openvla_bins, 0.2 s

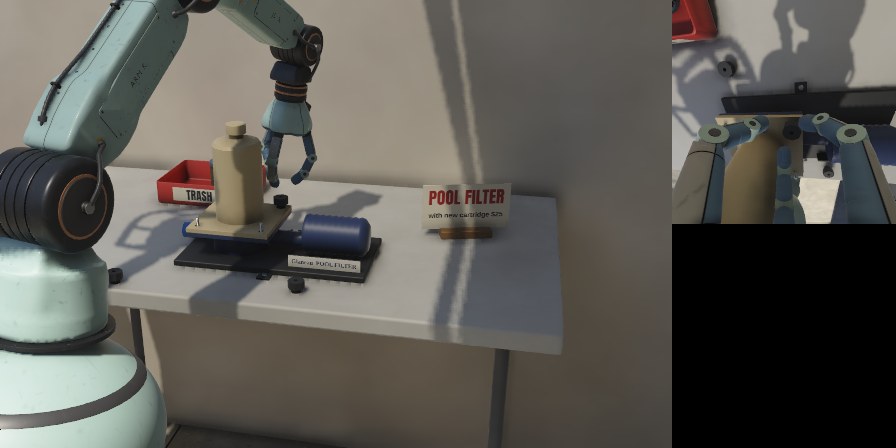R -105 -91 1557, -14 93 35, 66 35 -67, 40, tips 0 -28 147, 25 14 146, -24 14 146. Base. Camera 1389, -1 -93 -38

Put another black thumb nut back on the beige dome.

117 131 160 128 105 119 72 128 128 128 128 128 128 128 128 128 128 128 128
